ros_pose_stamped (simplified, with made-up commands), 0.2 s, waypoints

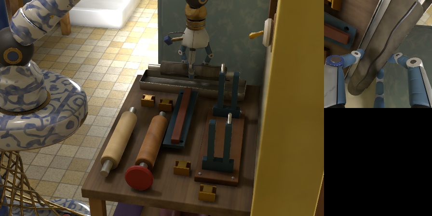R 508 317 72, 0 1 -100, 1 100 1, 47, tips 0 -40 147, 20 18 144, -20 18 144. Base. Camera 726 -1081 840, -19 82 -55, 97 22 0
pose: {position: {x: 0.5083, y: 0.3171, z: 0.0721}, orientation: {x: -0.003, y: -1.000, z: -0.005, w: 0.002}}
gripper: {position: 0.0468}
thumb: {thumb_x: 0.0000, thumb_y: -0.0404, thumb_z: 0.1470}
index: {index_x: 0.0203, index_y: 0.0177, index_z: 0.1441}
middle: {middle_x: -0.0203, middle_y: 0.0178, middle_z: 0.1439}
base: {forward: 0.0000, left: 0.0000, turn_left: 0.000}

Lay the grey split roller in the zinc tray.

pose: {position: {x: 0.5090, y: 0.3192, z: 0.0616}, orientation: {x: -0.008, y: -1.000, z: 0.000, w: -0.001}}
gripper: {position: 0.0318}
thumb: {thumb_x: 0.0000, thumb_y: -0.0231, thumb_z: 0.1426}
index: {index_x: 0.0161, index_y: 0.0086, index_z: 0.1414}
middle: {middle_x: -0.0162, middle_y: 0.0086, middle_z: 0.1412}
